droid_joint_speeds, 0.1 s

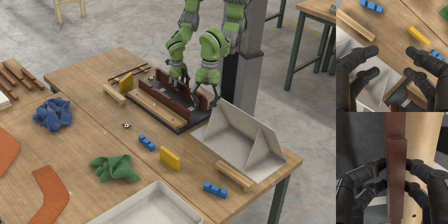R joints -49 -19 50 67 136 134 -15, 287 76 81, -15 -4 -99, -95 -27 15, 12, tips 19 -13 146, 18 15 146, -18 15 146, -18 -13 146. L joints 45 -4 81 47 122 145 -140, 426 545 325, 15 15 -98, 80 -59 3, 38, tips 18 27 147, 18 -27 147, -18 -27 147, -18 27 147. Torso joints 818. Base. Camera 1128 1674 1273, -35 -72 -60, -90 43 1

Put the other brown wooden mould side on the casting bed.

[-0.02, 0.09, -0.21, -0.02, 0.17, -0.25, 0.18, 1.00, 0.000, 0.000, 0.000, 0.000, 0.000, 0.000, 0.000, 0.000, 0.000, 0.000, 0.000, 0.000, 0.00, 0.00, 0.00, 0.00, 0.00, 0.00, 0.00, 0.70, 0.000, 0.000, 0.000, 0.000, 0.000, 0.000, 0.000, 0.000, 0.000, 0.000, 0.000, 0.000, 0.000, 0.000, 0.000, 0.00]
